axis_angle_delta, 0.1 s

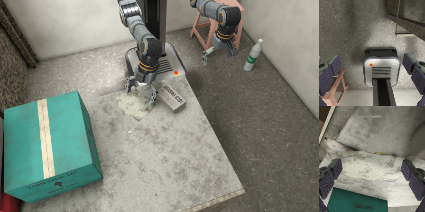R 653 -283 789, 22 -35 -91, 77 63 -5, 103. L 596 97 829, 0 0 -100, 0 -100 0, 106. Camera 1212 -388 1590, -52 18 -84, 32 95 1

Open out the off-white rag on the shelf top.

right position: 0.1 0.0 -0.5; rotation: -0.37 0.93 0.01 1.7; gripper: 10.1
left position: 0.0 0.0 0.0
